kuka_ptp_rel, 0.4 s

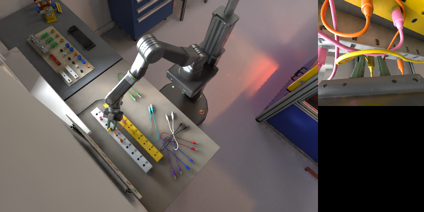R joints 12 56 72 61 31 -91, 718 -74 93, 59 33 -73, -49 87 0, 27. Torso joints 507. Base. Camera 808 355 1302, -31 -25 -92, -71 71 5

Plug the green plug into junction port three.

PTP_REL {A1 0.52, A2 -1.95, A3 1.21, A4 -1.02, A5 0.72, A6 0.82}
GRIP(26.4)
